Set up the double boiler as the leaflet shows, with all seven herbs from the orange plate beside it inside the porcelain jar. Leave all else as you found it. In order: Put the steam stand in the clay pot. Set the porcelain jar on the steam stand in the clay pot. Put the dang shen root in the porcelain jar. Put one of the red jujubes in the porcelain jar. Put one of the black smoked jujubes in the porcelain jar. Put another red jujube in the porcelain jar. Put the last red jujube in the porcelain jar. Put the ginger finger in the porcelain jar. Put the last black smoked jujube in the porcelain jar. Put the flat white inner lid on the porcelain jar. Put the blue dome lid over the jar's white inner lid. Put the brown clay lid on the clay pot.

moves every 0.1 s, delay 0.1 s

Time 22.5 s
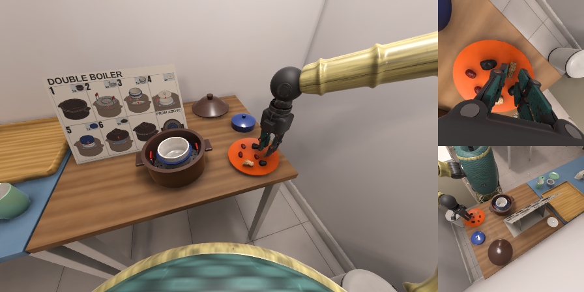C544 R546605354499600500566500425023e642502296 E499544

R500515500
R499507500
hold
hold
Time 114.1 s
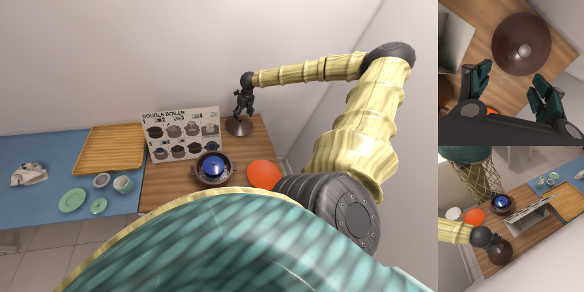C555 R539673434500600499590501544080e624561366 E465554

R503502508
R500500501
hold
hold
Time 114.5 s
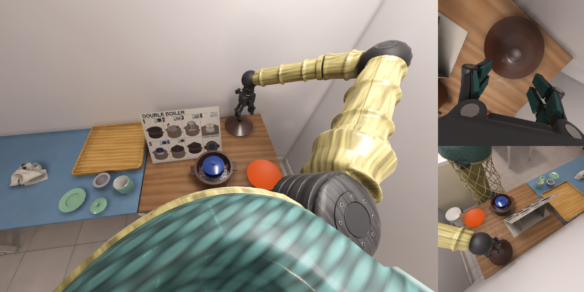C555 R540673437500600500590500544080e623561367 E465554

hold
hold
R497504505500500500474
R494509512
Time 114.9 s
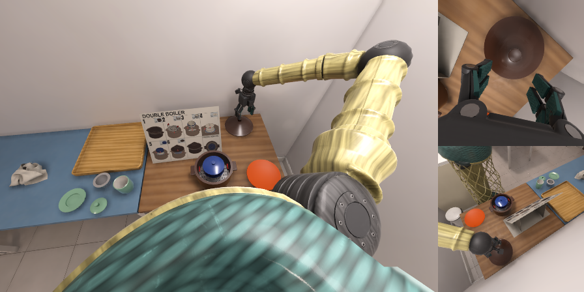C555 R540674438500600500590500544077e622561368 E465554

R490517517
R489523518
R492526513e478506515
R497524505
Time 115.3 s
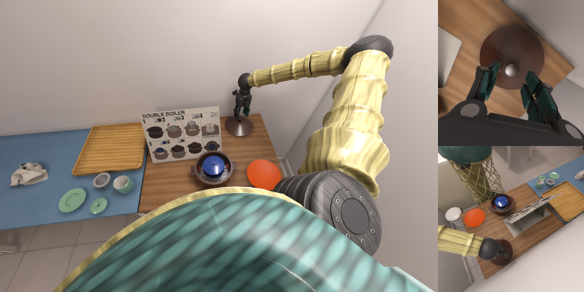C555 R536683444500600500590500544054e612561375 E465554

R500519500
R500512500
R500506499
hold
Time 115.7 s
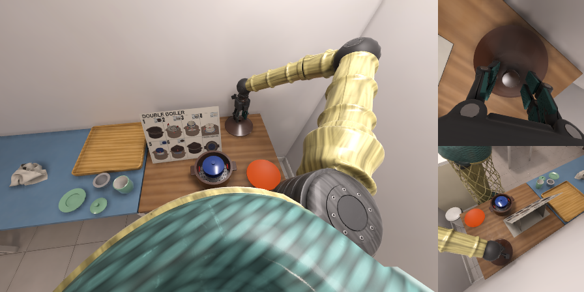C555 R536690445500600500590500544054e609563377 E465554

hold
R500498499500500500468
hold
hold
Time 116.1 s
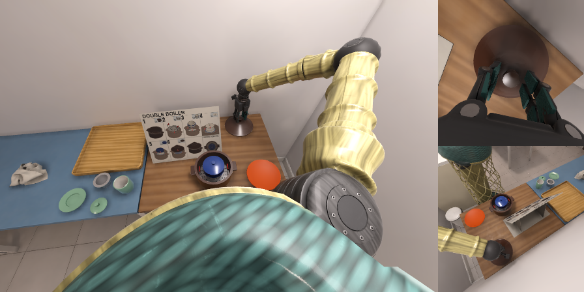C555 R536690445500600500590500544032e609563377 E465554

hold
hold
hold
R500489499
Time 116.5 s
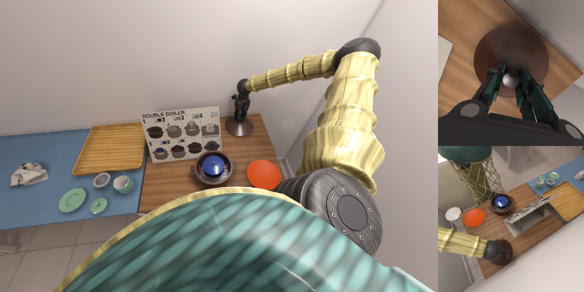C555 R536690445500600500590500544032e609563377 E465554

R500477496
R502465485
R504458471e534496477
R504459461e541503471
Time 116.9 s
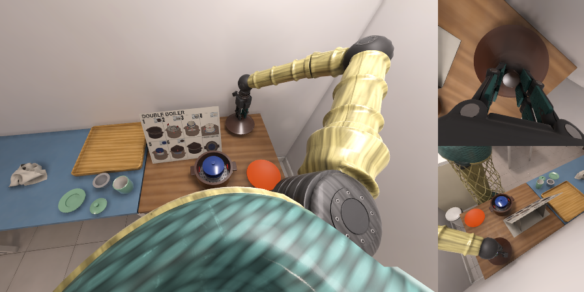C555 R538676436500600500590500544032e617560370 E465554

R502463456e538508471
R499468454e534511472
R496471452e531516473
R494473450
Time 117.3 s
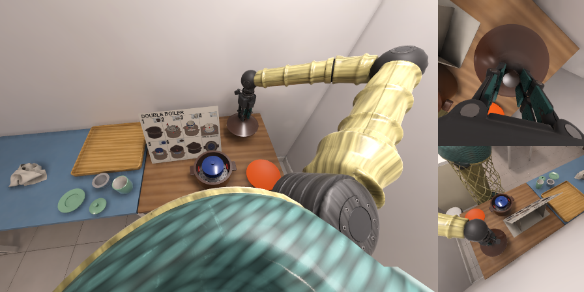C555 R537664419500600500590500543032e632564357 E465554

R491474449
R488477449
R484479449
R480481450
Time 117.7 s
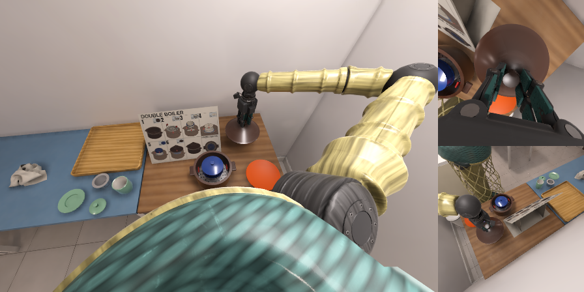C555 R533655397500600500590500543032e639570349 E465554

R478482451
R475483452
R472485453
R469488455
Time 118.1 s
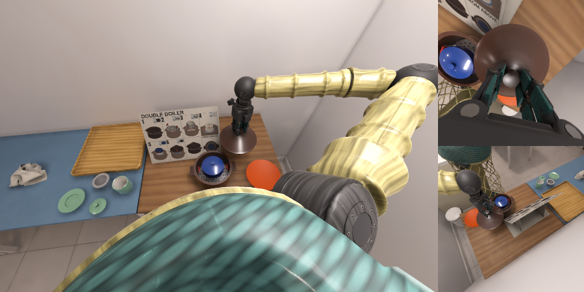C555 R522648376500600500590500543032e638567352 E465554

R467491458
R465494461e466472528
R463497463e456470533
R460502466e445468537
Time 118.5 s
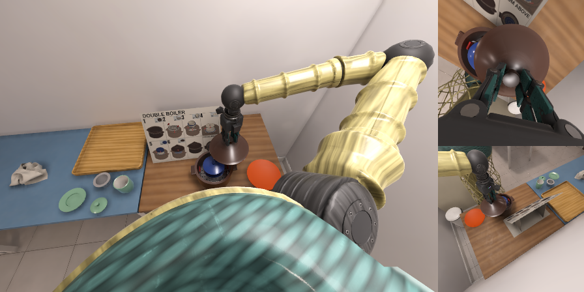C555 R510647362501600500590499543032e625555365 E465554

R458505469e439471536
R464511475e444481530
R474517483e456492522
R487524492e470502515
